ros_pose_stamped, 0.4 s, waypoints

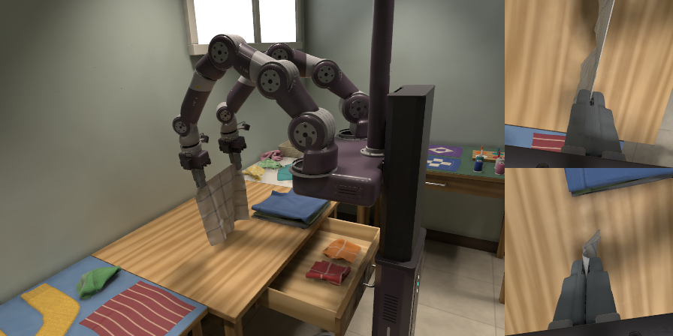R 472 -18 1073, 0 -20 -98, -100 0 0, 5. L 477 190 1073, 0 -17 -99, -100 0 0, 2. Base. Camera -282 989 1485, 53 -78 -32, -84 -54 -7
right_pose: {position: {x: 0.4716, y: -0.0181, z: 1.0725}, orientation: {x: 0.705, y: -0.703, z: 0.069, w: 0.070}}
right_gripper: {position: 0.0053}
left_pose: {position: {x: 0.4770, y: 0.1905, z: 1.0732}, orientation: {x: 0.703, y: -0.706, z: 0.061, w: 0.060}}
left_gripper: {position: 0.0018}
base: {forward: 0.0000, left: 0.0000, turn_left: 0.000}

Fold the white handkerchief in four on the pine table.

right_pose: {position: {x: 0.4710, y: -0.0236, z: 1.0721}, orientation: {x: 0.704, y: -0.703, z: 0.070, w: 0.073}}
right_gripper: {position: 0.0000}
left_pose: {position: {x: 0.4768, y: 0.1929, z: 1.0722}, orientation: {x: 0.704, y: -0.706, z: 0.056, w: 0.054}}
left_gripper: {position: 0.0036}
